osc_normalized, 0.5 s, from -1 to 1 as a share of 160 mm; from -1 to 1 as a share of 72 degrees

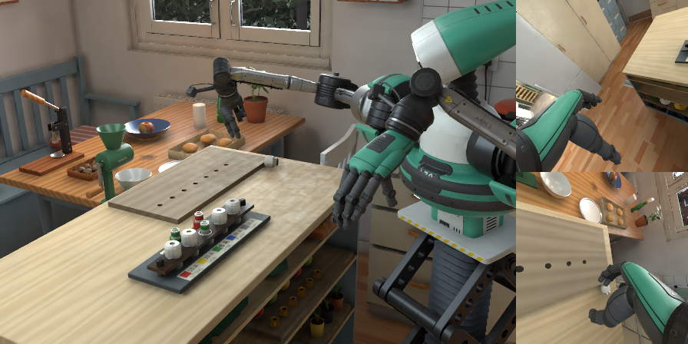R 228 -690 152, -20 31 -93, -33 -91 -24, 55, tips 15 12 124, 24 82 125, 6 82 125, -10 40 66, -21 39 59. L 443 170 299, 0 0 -100, -100 0 0, 96, tips 15 12 123, 21 -106 124, 4 -106 125, -13 -107 122, -28 -104 102. Base. Camera 1062 882 747, -46 -80 -38, -86 51 -2

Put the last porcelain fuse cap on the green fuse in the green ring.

[-0.328, -0.115, -0.061, 0.029, 0.114, -0.179, -0.15, 0.000, 0.000, 0.000, 0.000, 0.000, 0.000, 0.000, 0.000, 0.000, 0.000, 0.000, 0.000, 0.000, 0.000, 0.000, 0.000, 0.000, 0.000, 0.000, 0.000, 0.000, -1.00, 0.000, 0.000, 0.000, 0.000, 0.000, 0.000, 0.000, 0.000, 0.000, 0.000, 0.000, 0.000, 0.000, 0.000, 0.000, 0.000, 0.000, 0.000]
